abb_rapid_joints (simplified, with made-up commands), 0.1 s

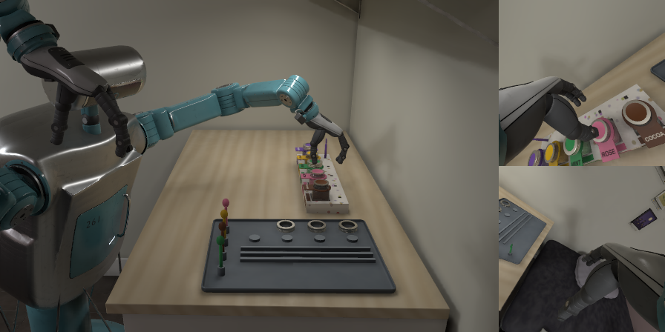R joints 169 60 -79 101 105 -114 45, 444 -314 360, 0 0 -100, 100 0 0, 96, tips 15 -12 123, 21 106 124, 4 106 125. L joints 131 59 -92 92 66 -86 60, 670 399 116, -1 2 -100, -87 -49 0, 57, tips 15 -11 125, 24 -83 125, 6 -83 125. Torso joints 59. Base. Camera 880 -840 566, -32 88 -36, 94 34 0
T_ROB_R: MoveAbsJ [169.2,59.9,-79.0,101.0,105.5,-114.4,45.3], v10, fine, tool0;
T_ROB_R: g_MoveTo 96.0;
T_ROB_R: Set_thumb [15.0,-12.0,123.1];
T_ROB_R: Set_index [21.2,105.6,124.3];
T_ROB_R: Set_middle [4.1,106.3,125.3];
T_ROB_L: MoveAbsJ [130.9,59.0,-91.8,92.0,66.3,-86.0,60.2], v10, fine, tool0;
T_ROB_L: g_MoveTo 57.1;
T_ROB_L: Set_thumb [14.6,-10.6,124.8];
T_ROB_L: Set_index [24.3,-82.6,125.3];
T_ROB_L: Set_middle [6.5,-82.9,125.3];
Set_torso [58.8];
Set_base [0.0,0.0,0.0];

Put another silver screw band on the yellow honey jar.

T_ROB_L: MoveAbsJ [129.1,49.7,-91.2,88.0,64.6,-89.3,69.0], v400, fine, tool0;
T_ROB_L: g_MoveTo 57.7;
T_ROB_L: Set_thumb [14.7,-10.3,124.8];
T_ROB_L: Set_index [24.3,-82.8,125.3];
T_ROB_L: Set_middle [6.5,-83.3,125.3];
Set_base [0.0,-0.1,0.0];
